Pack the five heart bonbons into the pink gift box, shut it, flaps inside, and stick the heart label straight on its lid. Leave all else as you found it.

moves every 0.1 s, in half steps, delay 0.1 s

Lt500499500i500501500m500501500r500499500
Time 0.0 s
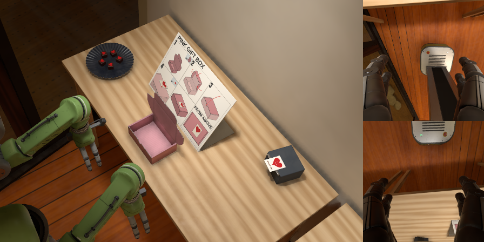C556 R479832377500600500450500586126t518426647i518574647m482574647r482426647e430797324 L433836438500600500550500414126t518574647i518426647m482426647r482574647e370799403

R511500492497494494500t500506500i500494500m500494500r500506500 L504500501500506500500t500494500i500506500m500506500r500494500
R532502483490484485500t500512500i500489500m500489500r500511500 L513500504500514500500t500488500i500512500m500512500r500488500
R561502473482468474500t500511500i500489500m500489500r500511500 L525500509500526500500t500489500i500512500m500512500r500488500
R588498464473454463500t500509499i500489499m500489499r500511499e510526511 L536500513500536500500t500491500i500511500m500511500r500489500e517500510
R611486456461442455500t500506500i500489500m500489500r500511500 L541502517500542500500t500494500i500511500m500511500r500489500
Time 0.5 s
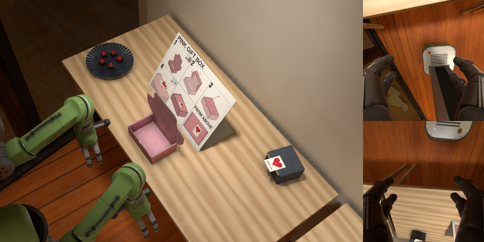C556 R491832372517598490434519573106t518439647i518561647m482561647r482439647e431799326 L438836440500600500535500406106t518561647i518440647m482440647r482560647e374799405

R629470454449434451500t500505500i500489500m500489500r500511500 L541502519500544500500t500495500i500511500m500511500r500489500
R634448459440430448500t500505500i500488500m500488500r500512500 L539500521500546498500t500495500i500511500m500511500r500489500
R631432468434430448500t500507500i500489500m500489500r500511500 L533504522500546498500t500493500i500511500m500511500r500489500
R621416481428432449500t500508500i500489500m500489500r500511500 L530506524502546498500t500492500i500511500m500511500r500489500
R610406493424436450500t500508500i500488500m500488500r500512500 L526506525502546498500t500491500i500511500m500511500r500489500
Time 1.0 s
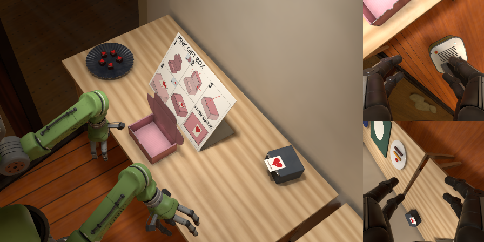C556 R523820362562573471427567511083t518447647i518546647m482546647r482454647e433803328 L447837445500600499498499400083t518553647i518454647m482454647r482546647e383800410

R598396505419442453500t500509500i500488500m500488500r500512500 L522508527502546500500t500491500i500512500m500512500r500488500
R585388517415446453500t500509500i500488500m500488500r500512500 L520510528500546500500t500491500i500512500m500512500r500488500e525504517
R571386531411450454500t500509500i500488500m500488500r500512500 L516510530500546500500t500492500i500505500m500505500r500495500e518498516
R556386543409454454500t500510500i500488500m500488500r500512500 L513510533502546498500t500490500i500506500m500506500r500494500e516498516
R540390553405458455500t500512500i500495500m500494500r500506500 L507514533502546498500t500488500e514504516
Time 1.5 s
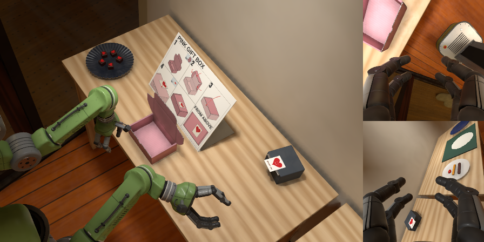C556 R548789368597514478474559423049t518462647i518527647m482527647r482473647e436805330 L453840453500600500454500411053t518538647i518468647m482468647r482532647e391801415

R527396563403462455500t500512500i500494500m500494500r500506500 L503516536500546500500t500496499i500508498m500508498r500492498e512504516
R514406573403468453500t500512500 L501516538500546500500t500486496i500524493m500524493r500476493e512502516
R503416580402472451500t500504499i500491498m500492498r500508498 L499516538502546498500t500498500i500502500m500502500r500498500e510504517
R492432586400476449500t500513496i500477492m500478492r500522492 L496518541502546498500t500489498i500510498m500510498r500490498
R482448589400478449500t500501500i500499500m500499500r500501500 L494518541502546500500t500503502i500488503m500488503r500512503
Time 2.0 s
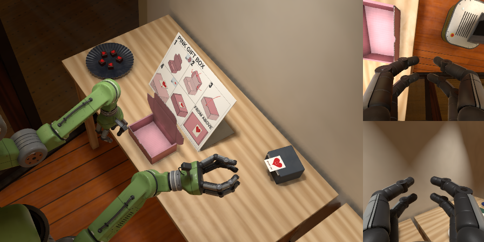C556 R552766386596473509506488401027t518476646i518519646m482519646r482481646e437805331 L454844462500600500425500434028t518526645i518482644m482482644r482518644e394802418

R474468590402480447500t500509498i500492497m500492497r500508497 L495518539500548500500
R468484591402482445500t500497502i500512504m500512504r500488504 L495520539500548500500i500490502m500490502r500510502
R464506588401484443500 L495520539502546500500
R461524582403484443500 L495520539502546500500
R461544572403484441500 L495520539502546500500
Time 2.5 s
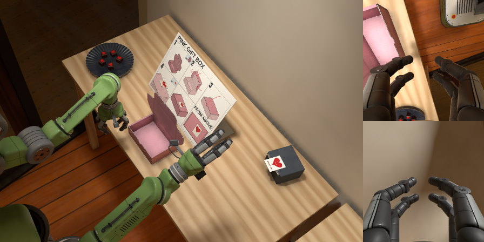C556 R544762412571461558489412455024t518479646i518519646m482520646r482480646e440810331 L453850474500600500403500475039t518528647i518473647m482473647r482527647e397807425

R462560560405482440500e521536505 L495520537502546498500e506508511
R462578546405480440500 L495520537500546498500
R462590533407478440500 L495520535500546500500
R466604515409476440500 L495520535502546500500
R471616498409472442500 L497522535502548500500
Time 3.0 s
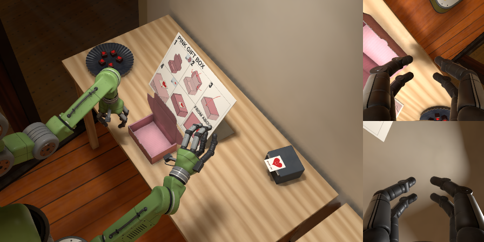C556 R534784425545494589442422524026t518479647i518520647m482521647r482479647e444816332 L452856484500600499401500516040t518528647i518472647m482472647r482528647e400809430

R474626475409468444500 L497522535502548500500
R478630457412464446500 L497520535502546500500
R483632432412460449500 L496520533502544500500
R484630411413458455500 L498518531500542500500
R485624391414454461500 L497516525500534500500
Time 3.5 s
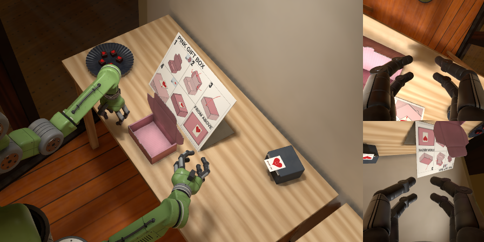C556 R529816414527542587410480538026t518479647i518520647m482521647r482479647e446817330 L452862493500600500414500551040t518528647i518472647m482472647r482528647e402811435

R486618371414450465500e509484493 L498510516502526498500
R486602357418448473500 L497506508502516498500
R485588347421448481500
R484570343426450488500 L498500498
R484556341430450493500
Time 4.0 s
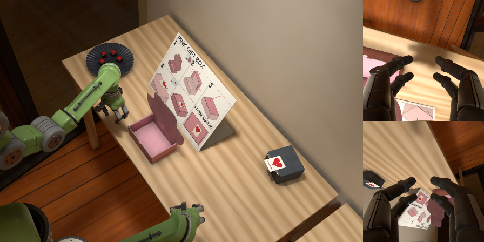C556 R525844379513586548402519494026t518479647i518520647m482521647r482479647e446815327 L452864496500600499424501565040t518528647i518472647m482472647r482528647e402811438

R481540349437454501500
R481526363444460506500
R484512387454468506500
R486504413467476507500
R490500445478484505500
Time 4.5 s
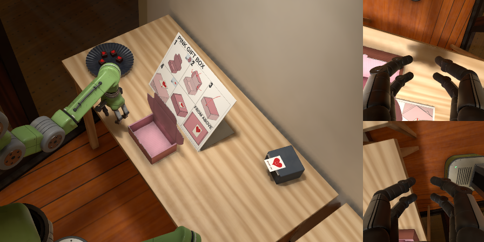C556 R521852344502600507412505454026t518479647i518521647m482521647r482479647e447813325 L452864496500600500424501565040t518528647i518472647m482472647r482528647e402811438

R494502475
R497500494
hold
hold
hold
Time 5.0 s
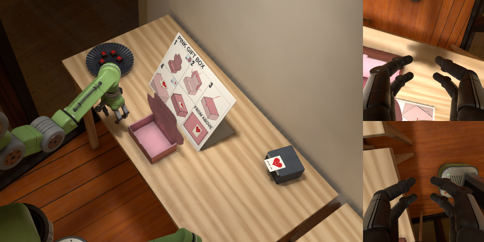C556 R520852339500600500414500449026t518479647i518521647m482521647r482479647e447813325 L452864496500600500424501565040t518528647i518472647m482472647r482528647e402811438

hold
R498498498 L498498498
hold
L498498498
R498498498
L498498498
hold
B505505502
B512513506
B520522509
B527529513
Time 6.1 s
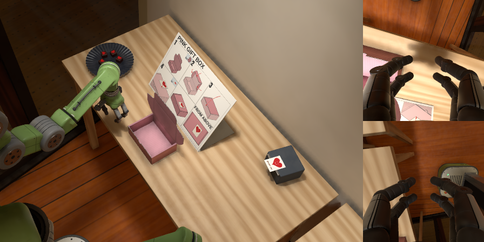C556 R520852341500600501414501449026t518479647i518521647m482521647r482479647e448812328 L451863498501600500423500564040t518528647i518472647m482472647r482528647e402811441

B534536516
B540542519
B543547520
B546550521
B547551522
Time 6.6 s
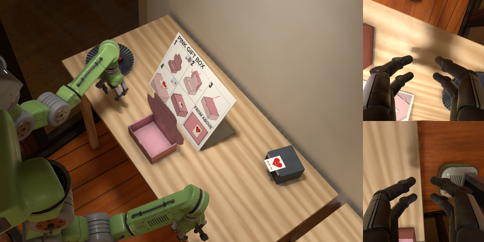C556 R527853381500600500418500443026t518479647i518521647m482521647r482479647e456812366 L448864533500600500419500559040t518528647i518472647m482472647r482528647e403811475

L496498499500500500500 B546550522
B544548521
B542546520
B537540518
B531534515
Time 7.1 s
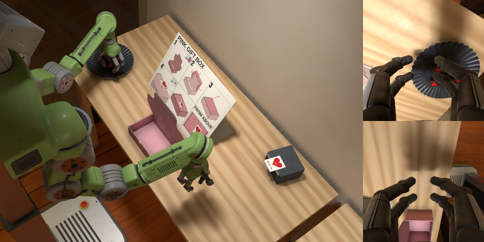C556 R531852422500600500422500437026t518479647i518521647m482521647r482479647e461812397 L441864568500600500415500553040t518528647i518472647m482472647r482528647e401811502

B524526511
B517518508
B509509504
hold
hold
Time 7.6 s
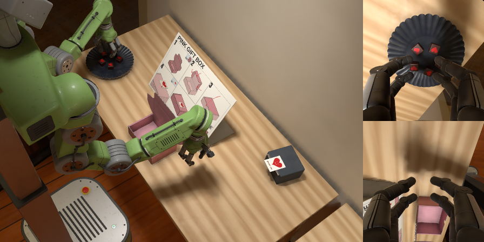C556 R532852444500600500424500434026t518479647i518521647m482521647r482479647e462812417 L436864587500600499413501550040t518528647i518472647m482472647r482528647e398811519

hold
hold
hold
hold
hold
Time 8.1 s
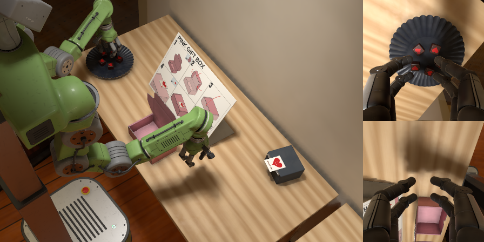C556 R532852443500600500424500435026t518479647i518521647m482521647r482479647e463812417 L437864586500600500413500550040t518528647i518472647m482472647r482528647e399811519

hold
hold
L479512491498512502500t500498500i500502500m500502500r500498500
L458530488495524505500t500495499i500507499m500507499r500493499
L443544484493532507500t500499500i500501500m500501500r500499500
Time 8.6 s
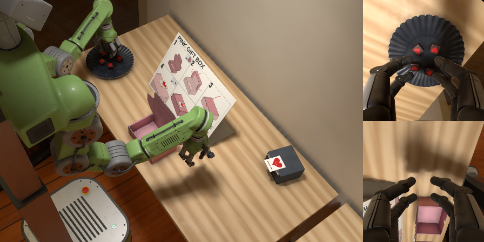C556 R532852443500600500424500435026t518479647i518521647m482521647r482479647e463812417 L434866585499600499416500555038t518527647i518473647m482473647r482527647e397813518

L441546484493534507500
L454550486493528505500
L473550492496516503500
L487542496
L495532495500502502500
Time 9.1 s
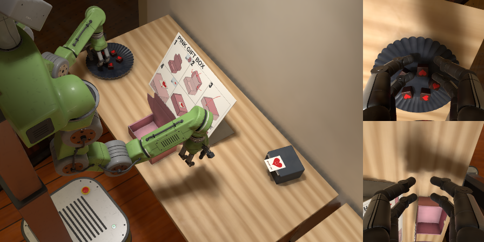C556 R532852443500600500424500435026t518479647i518521647m482521647r482479647e463812417 L423877582494600494430500572036t518526647i518474646m482474646r482526646e394816516

L500518498
L500506498
hold
hold
Lt500497500i500503500m500503500r500497500
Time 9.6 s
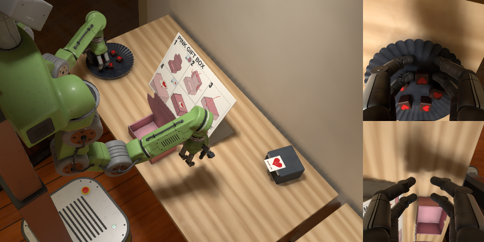C556 R532852443500600500424500435026t518479647i518521647m482521647r482479647e463812417 L423882582493600494431500572037t518526647i518474646m482474646r482526646e394817516

Lt500495500i500505500m500505500r500495500
Lt500495500
Lt500495500i500505500m500505500r500495500
Lt500495500i500505500m500505500r500495500
Lt500496500i500505500m500505500r500495500
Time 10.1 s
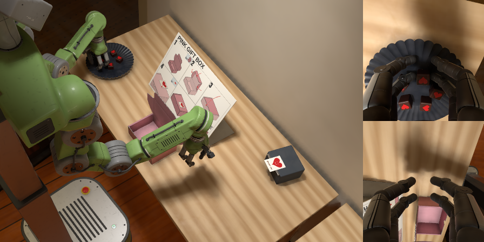C556 R532852443500600500424500435026t518479647i518521647m482521647r482479647e463812417 L423882582493600494431500572023t518519647i518480647m482479647r482521647e394817516

Lt500494498i500509497m500509497r500491497
Lt500488494i500518492m500520491r500480491
Lt500485492i500522489m500526488r500475488
Lt500491496i500513494m500522491r500479491
L498492500t500498499i500504498m500519492r500481492
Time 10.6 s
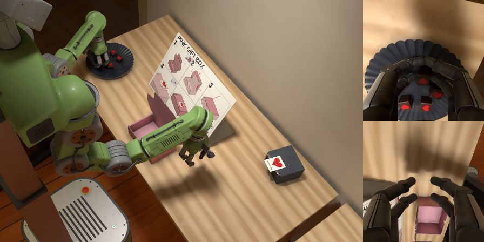C556 R532852443500600500424500435026t518479647i518521647m482521647r482479647e463812417 L423882582493600494431500572000t518508642i518496640m482482646r482518646e394817516

L498478500t500504502i500495503m500510497r500490497
L501460496t500509504i500488505m500502500r500498500
L511442478502502498500t500508503m500502499
L526432456t500501501i500498501m500509497r500491497
L546444425503504495500t500493497i500509496m500517494r500484494
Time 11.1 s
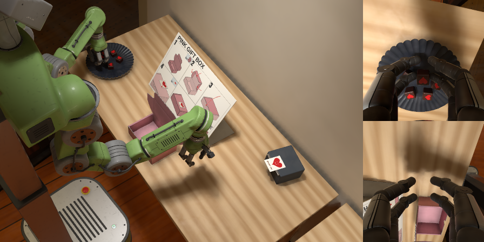C556 R532852443500600500424500435026t518479647i518521647m482521647r482479647e463812417 L424873579494600495431500573014t518516645i518486645m482480646r482519646e393816514

L563466400505508493500t500488494i500517492m500523490r500478490
L573486385507510491500t500491496i500513494m500522491
L575492385507510489500t500497499i500505498m500519492r500481492
L575496385505510489500t500504502i500495503m500510497r500490497
L575496385503508492500t500509504i500488505m500502500r500498500e488508457
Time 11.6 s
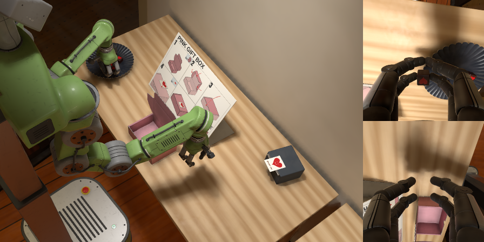C556 R532852443500600500424500435026t518479647i518521647m482521647r482479647e463812417 L444866551502600503437499578000t518509643i518495641m482482646r482518646e389818495

L575496385501506494500t500508503m500502499e494506469
L575496385501506494500t500501500i500497500m500508497r500492497e499502476
L574496389501504494500t500494497i500508496m500515494r500485494e506498483
L572496391501504494500t500489496i500514494m500520492r500480492e514498488
L571498397501504496500t500490495i500515493m500523490r500477490e525496492
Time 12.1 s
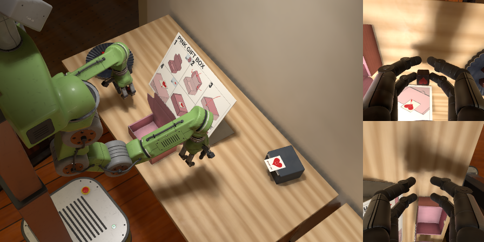C556 R532852443500600500424500435026t518479647i518521647m482521647r482479647e463812417 L461865525506600505441499580005t518512643i518491643m482481646r482519646e389818489

L571500401t500494497i500509495e535496493
L570500404499502496500t500499499i500502499m500517493r500483493e541494492
L570500406t500506503i500492504m500507498r500493498e547492489
L568502408t500509504i500487505m500502500r500498500e553490487
L568502410i500489504e558488484
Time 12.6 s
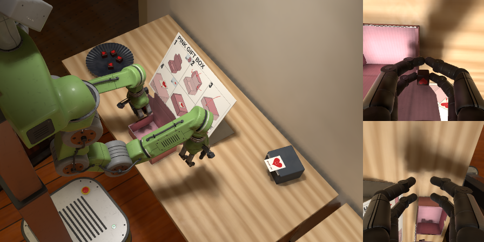C556 R532852443500600500424500435026t518479647i518521647m482521647r482479647e463813417 L481865497508599507442499582006t518513644i518490643m482481646r482519646e401816486

L568500410500502498500t500500499i500499500m500509497r500491497e562486479
L565500412t500492496i500511495m500517493r500483493e561484475
L554500426t500487494i500518492m500523490r500477490
L539500444t500488495i500517492m500525488r500475488
L520498469t500493497i500510495m500524489r500476489
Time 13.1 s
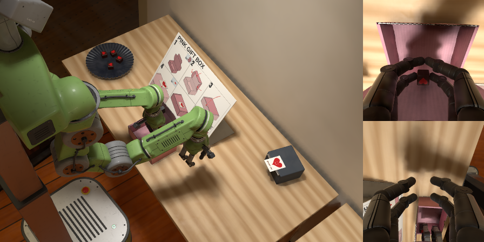C556 R532852443500600500424500435026t518479647i518521647m482521647r482479647e463813417 L496866479508599507443499582000t518508642i518496640m482482646r482518646e413813482

L505498489t500500501i500500501m500515494r500485494
Lt500507503i500491504m500505499r500495499
Lt500510504i500487505m500502500r500498500
L498498500500500498500t500506502i500492503m500505499r500495499
Lt500497498i500504498m500513495r500487495
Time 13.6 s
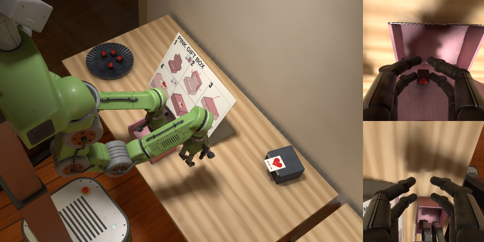C556 R532852443500600500424500435026t518479647i518521647m482521647r482479647e463813417 L498865476509599507443500582014t518516645i518486645m482481646r482519646e416812480

L498504500t500489495i500515493m500521491r500479491
L499522504t500487494i500518491m500525489r500475489
L499540508500498498500i500512494
L499552506t500498500i500502499m500518493r500482493
L496556503t500506503i500492504m500508498r500492498
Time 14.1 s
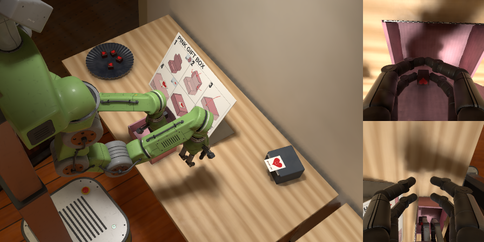C556 R532852443500600500424500435026t518479647i518521647m482521647r482479647e463813417 L498871477509599507442500581000t518508642i518496640m482482645r482518645e416813480

L496552501500500500500t500510504i500487505m500502500r500498500
L498544500t500508502i500489504m500503499r500497499
L498534500t500499499i500500499m500511496r500489496
L496524501t500490496i500513494m500519492r500481492
L498508500t500484493i500523489m500528487r500472487
